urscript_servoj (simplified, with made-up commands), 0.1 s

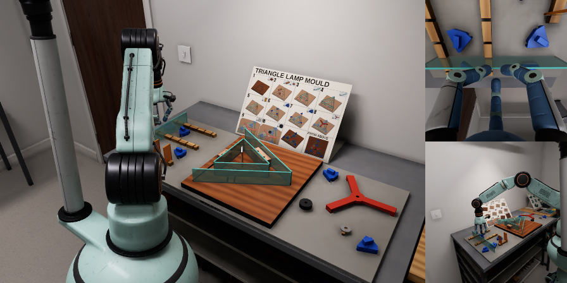R joints -43 43 72 -6 61 -105, 445 414 111, 0 -1 -100, -86 51 0, 19, tips 0 -18 146, 15 9 146, -16 9 147. Torso joints 291. Base. Camera -403 -551 756, 66 54 -52, 61 -79 -5
servoj([-0.7421, 0.7498, 1.2500, -0.0968, 1.0595, -1.8254])
rq_move(220)
set_thumb([0.000, -0.018, 0.146])
set_index([0.015, 0.009, 0.146])
set_middle([-0.016, 0.009, 0.147])
set_torso([0.291])
set_base([0.000, 0.000, 0.0000])

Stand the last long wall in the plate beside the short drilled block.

servoj([-0.7397, 0.7529, 1.2606, -0.0900, 1.0378, -1.8314])
rq_move(221)
set_base([0.000, 0.000, -0.0001])
